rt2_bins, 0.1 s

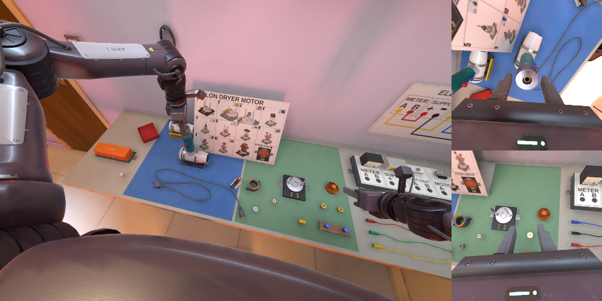R 431 -355 226, 61 11 -79, 17 -99 0, 39. L 565 283 251, 0 1 -100, -95 -31 0, 54. Base. Camera 128 15 755, 57 12 -81, 21 -98 0

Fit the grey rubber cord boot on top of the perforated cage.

0 128 128 128 128 128 128 165 124 122 139 126 132 117 130 128 128 128
